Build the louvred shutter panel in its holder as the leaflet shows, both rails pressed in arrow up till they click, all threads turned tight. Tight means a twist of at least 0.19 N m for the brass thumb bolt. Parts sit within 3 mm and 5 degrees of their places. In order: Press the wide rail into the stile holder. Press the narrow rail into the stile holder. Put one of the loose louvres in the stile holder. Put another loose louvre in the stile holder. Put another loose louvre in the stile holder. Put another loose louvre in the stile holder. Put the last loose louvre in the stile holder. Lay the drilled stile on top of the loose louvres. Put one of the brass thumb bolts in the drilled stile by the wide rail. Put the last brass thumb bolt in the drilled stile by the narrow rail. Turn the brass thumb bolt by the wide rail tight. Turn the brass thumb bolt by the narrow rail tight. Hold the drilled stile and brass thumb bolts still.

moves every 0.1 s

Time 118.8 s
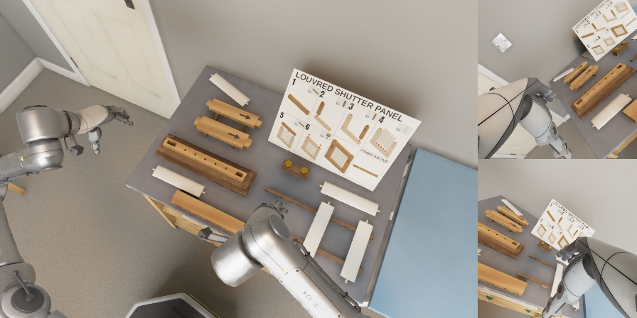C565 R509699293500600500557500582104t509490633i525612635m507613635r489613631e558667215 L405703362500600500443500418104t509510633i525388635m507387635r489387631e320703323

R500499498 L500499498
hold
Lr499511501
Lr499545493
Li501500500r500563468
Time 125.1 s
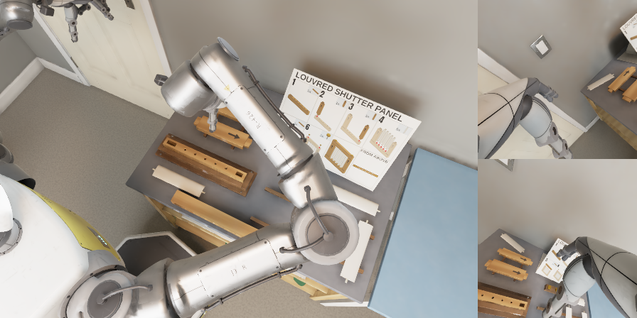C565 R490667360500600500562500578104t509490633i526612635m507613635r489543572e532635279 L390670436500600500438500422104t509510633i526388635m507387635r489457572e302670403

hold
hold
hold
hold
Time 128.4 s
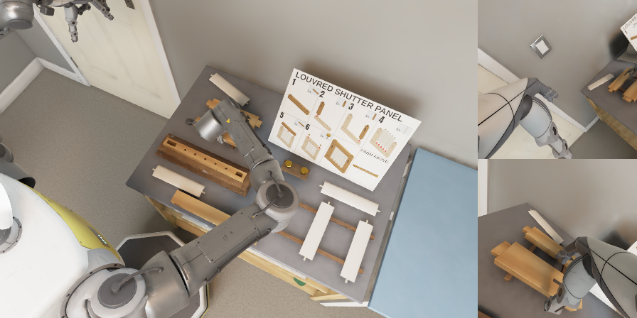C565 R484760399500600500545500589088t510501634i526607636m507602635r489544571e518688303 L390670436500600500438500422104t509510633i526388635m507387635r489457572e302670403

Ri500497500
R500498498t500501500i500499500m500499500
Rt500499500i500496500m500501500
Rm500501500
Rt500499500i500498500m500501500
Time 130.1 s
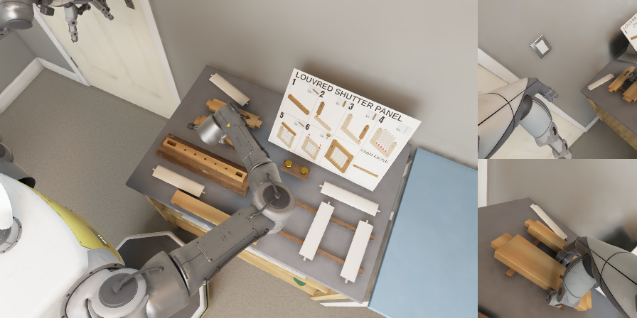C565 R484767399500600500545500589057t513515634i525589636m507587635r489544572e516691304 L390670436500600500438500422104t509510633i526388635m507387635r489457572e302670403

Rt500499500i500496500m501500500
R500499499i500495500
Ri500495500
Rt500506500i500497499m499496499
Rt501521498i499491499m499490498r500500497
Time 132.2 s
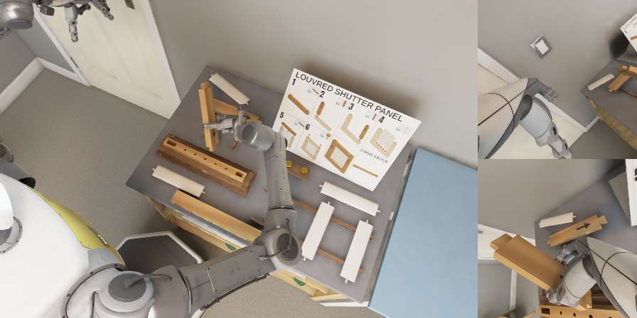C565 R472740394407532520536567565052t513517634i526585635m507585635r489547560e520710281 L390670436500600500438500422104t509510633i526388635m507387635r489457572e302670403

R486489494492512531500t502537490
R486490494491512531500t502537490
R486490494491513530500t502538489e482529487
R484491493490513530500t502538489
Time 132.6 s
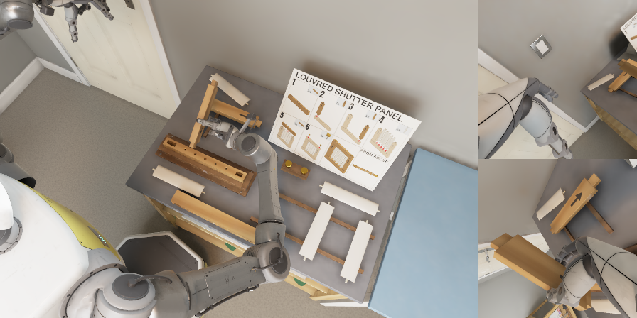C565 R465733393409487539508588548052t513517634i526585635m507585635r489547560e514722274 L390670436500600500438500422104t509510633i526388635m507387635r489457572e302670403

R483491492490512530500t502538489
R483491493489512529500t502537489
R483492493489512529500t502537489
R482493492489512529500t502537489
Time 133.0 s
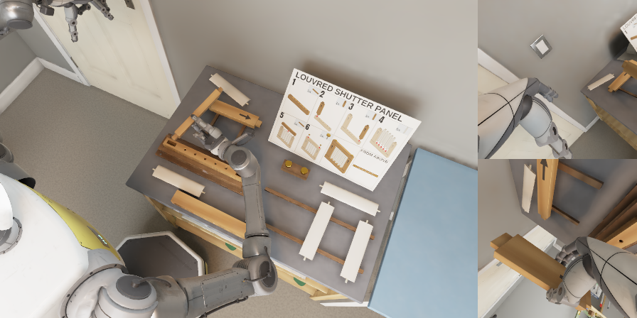C565 R458728391431459560475591533052t513517634i526585635m507585635r489547560e506732267 L390670436500600500438500422104t509510633i526388635m507387635r489457572e302670403

R481493492489512529500t502537490
R480493492488512529500t502537490
R480492492488512530500t502537489
R481492492488512529500t502537489
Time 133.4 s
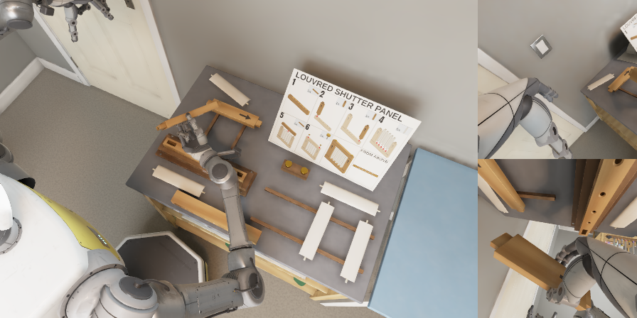C565 R451725389466449579442577525052t513517634i526585635m507585635r489547560e498741260 L390670436500600500438500422104t509510633i526388635m507387635r489457572e302670403

R480493492488512529500t502537489
R480494492489512529500t502537490
R480494492489512529500t502537490
R479493493489512529500t502537489
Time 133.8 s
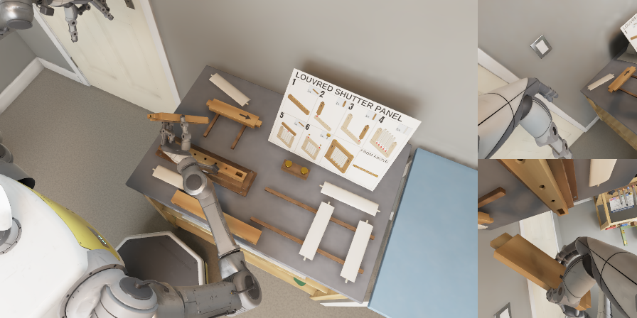C565 R445723388499455589420554526052t513517634i526585635m508585635r489547560e496743257 L390670436500600500438500422104t509510633i526388635m507387635r489457572e302670403

R480492493489511529500t502537489e521481521
R481494493488512529500t502537489e506492520
R482496493488512528500t502537490e489505516
R482497493489511526500t502538490
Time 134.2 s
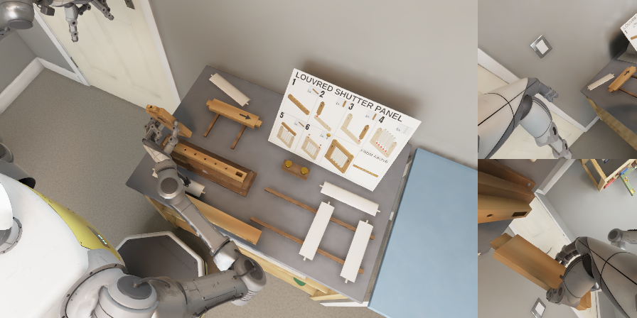C565 R437722385534482592409517537052t513517634i526585635m508585635r489547560e499739265 L390671436500600500438500422104t509510633i526388635m507387635r489457572e302670403

R485497494491509522500t502538490
R489497496493507517500t502538489
R494497497496505511500t502538489
R497499498498503506500t502538489
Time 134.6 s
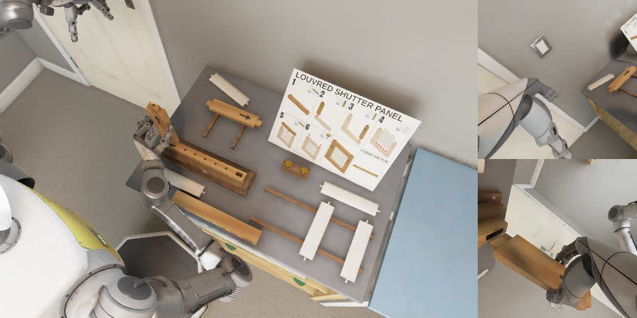C565 R433723384544500590410501544052t513517634i526585635m508585635r489547560e489744267 L390670436500600500438500422104t509510633i526388635m507387635r489457572e302670403

Rt502538490
R499498499t502538490
Rt502538489
Rt502538489
Rt502538489
Rt502538490
Rt502538490
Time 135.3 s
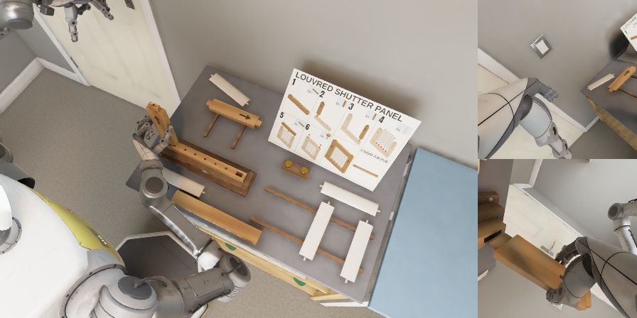C565 R433723384545500589411500545052t513517634i526585635m508585635r489547560e488745267 L390670436500600500438500422104t509510633i526388635m507387635r489457572e302670403

R500500498t502538489
R500504499501499500500t502538489
R501505499t502538489
R501504499t502538490
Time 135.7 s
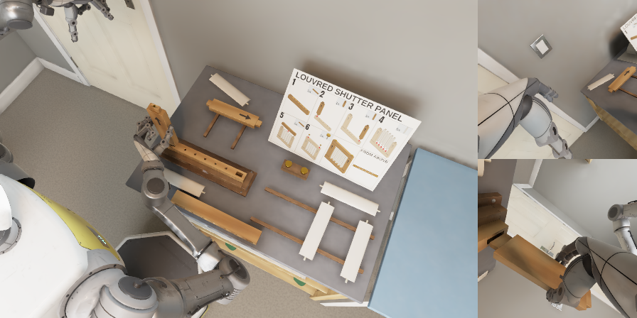C565 R433724384544500590410499544052t513517634i526585635m508585635r489547560e487746266 L390670436500600500438500422104t509510633i526388635m507387635r489457572e302670403

R500503499t502538490
R500503499t502538489
R500503498t502538489
R500505498t502538489
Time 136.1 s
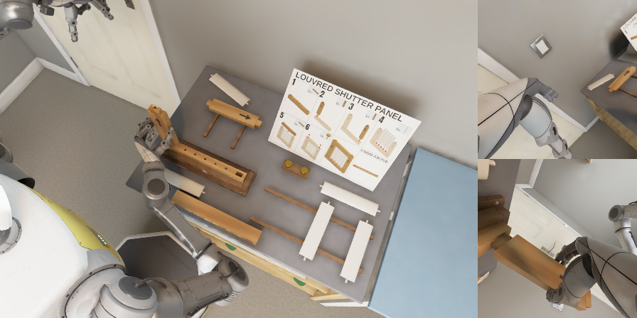C565 R433726384544500590410499544052t513517634i526585635m507585635r489547560e486746265 L390670436500600500438500422104t509510633i526388635m507387635r489457572e302670403

R500507499t502538489
R500507499t502538489
R500506498t502538489
R501506498t501538489
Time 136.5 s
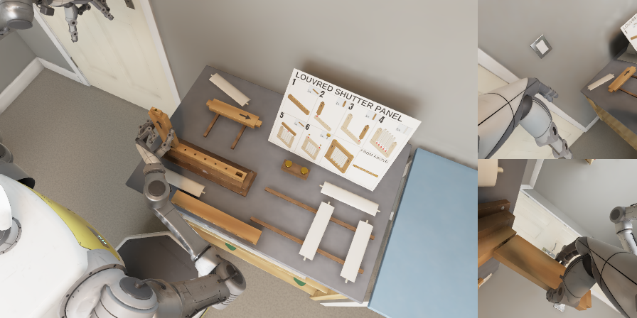C565 R433729384544500590410499544052t513517634i526585635m508585635r489547560e485748263 L390670436500600500438500422104t509510633i526388635m507387635r489457572e302670403

R501506499t501538489
R500508499t501538489
R500510499t501538490
R501510499t504539490i499481497
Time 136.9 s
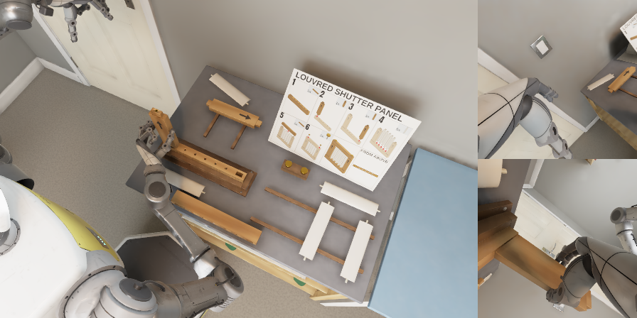C565 R433731384544498590410499544052t513516634i525584635m507584635r489547560e483749261 L390670436500600500438500422104t509510633i526388635m507387635r489457572e302670403

R501510499t504539490
Rt504539489
Rt504539489
Rt504539489
Rt504539489
R501506499t504539489
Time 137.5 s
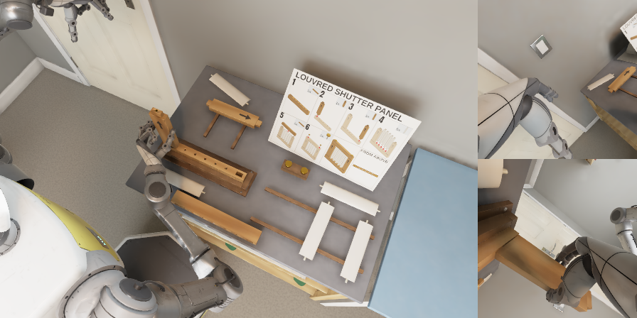C565 R433731384544498590410499544052t513516634i525584635m506584635r489547560e483749261 L390670436500600500438500422104t509510633i526388635m507387635r489457572e302670403

R501502499t504539489
R501499498t504539489
R501497498t504539489
R500495498t504539489
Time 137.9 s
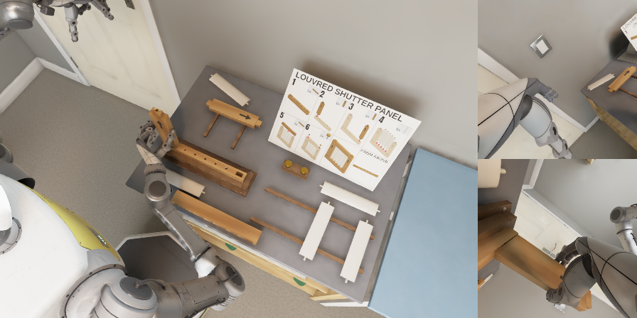C565 R433730384544500590410499544052t513516634i526584636m507584635r489547560e484749262 L390671436500600500438500422104t509510633i526388635m507387635r489457572e302670403

R500495498t504539489i498481496
Rt504539489
Rt504539489
Rt504539489
Rt504539489
Rt504539489
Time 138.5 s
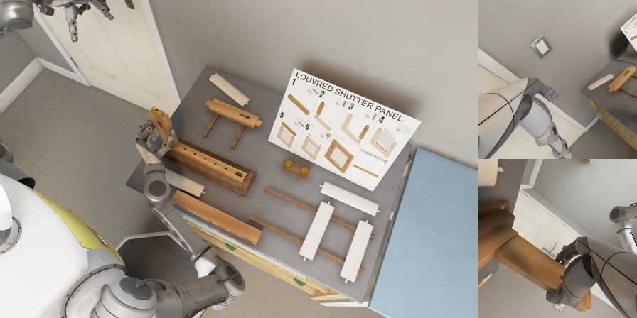C565 R433730384544500590410499544052t513516634i526584636m507584635r489547560e484748262 L390670436500600500438500422104t509510633i526388635m507387635r489457572e302670403

R500500499t502520497i499490499m499490498
R500501499t500500501i500499500m500499500
R500501498t500499500i500501500m500501500
R500501498500500500500
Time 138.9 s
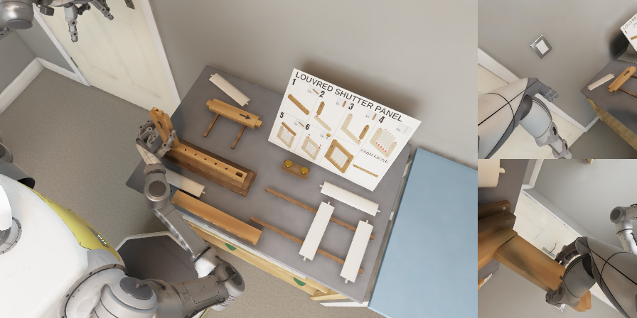C565 R433730384544499590410499544056t513514634i526586636m507586636r489547560e484748262 L390670436500600500438500422104t509510633i526388635m507387635r489457572e302670403

Rt500501499i500501500m500501500
Rt500500499i500501500m500501500
Rt499496500i500505500m500505500
Rt499493500i500508500m500508500r500498505
R499499497t499492500i500510500m500510500r500497507
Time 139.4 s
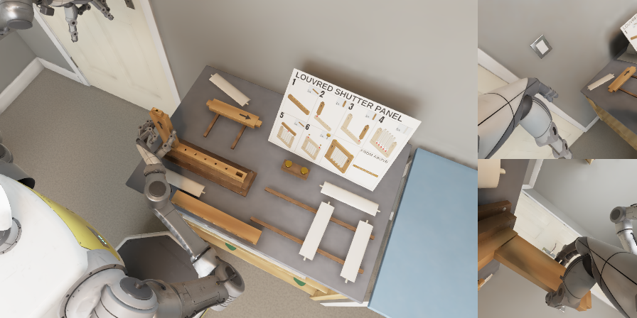C565 R433730384544500590410499544065t512510634i526591636m507591636r489546561e484749262 L390670436500600500438500422104t509510633i526388635m507387635r489457572e302670403

R498499495t499494500i500508500m500508500r500498508
R497499492i500503500m500503500r500499506e502499498
R496499489t500499500r500500504
R494499486m500499500
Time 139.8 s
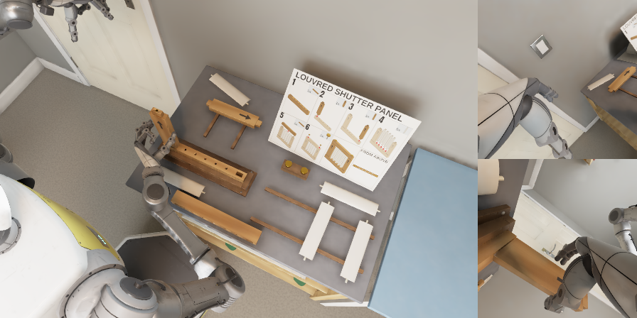C565 R432730381544500590410499544077t511504634i526597636m507598636r489544570e484749260 L390670436500600500438500422104t509510633i526388635m507387635r489457572e302670403

R492499482t500501500r500500501
R494499479500501503500
R499498476498502508500
R509499474496505514500
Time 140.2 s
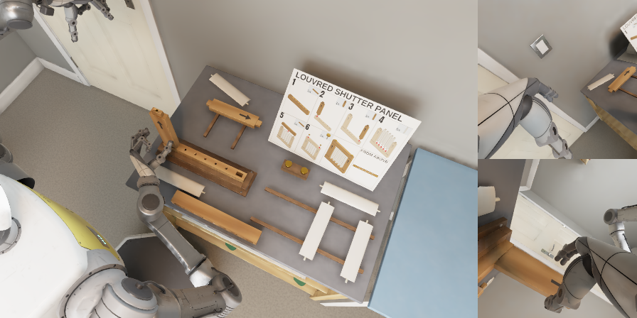C565 R430730373545504589411494545076t511505634i526597636m507597636r489544571e481751253 L390670436500600500438500422104t509510633i526388635m507387635r489457572e302670403

R521503473494508519500
R532506477493510522500
R539508486491512524500e497501477
R542509497490514524500e500500493
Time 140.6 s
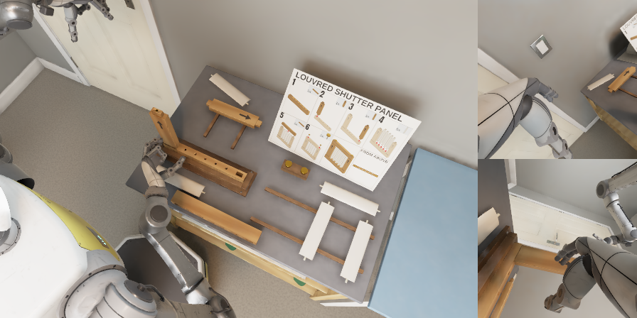C565 R440733364551525582421476556076t511505634i526597636m507597636r489544571e479752239 L390670436500600500438500422104t509510633i526388635m507387635r489457572e302670403

R543509507489515524500e499501507
R543509516488516524500
R541509523488516523500
R539508528489517521500
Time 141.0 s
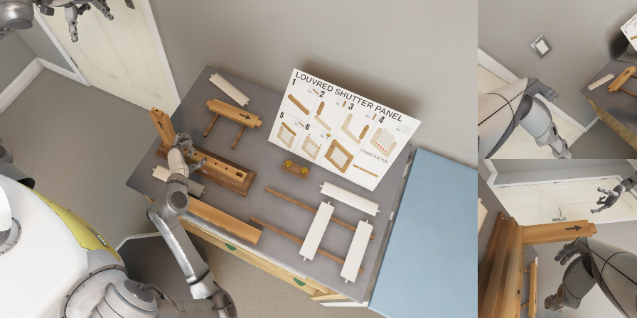C565 R461740369551561561451462579076t511505634i526597636m507597636r489544571e479752246 L390670436500600500438500422104t509510633i526388635m507387635r489457572e302670403

R537507533489518521500
R535508537489518521500
R533508540489517520500e505487555
R532509543490517519500e523476556
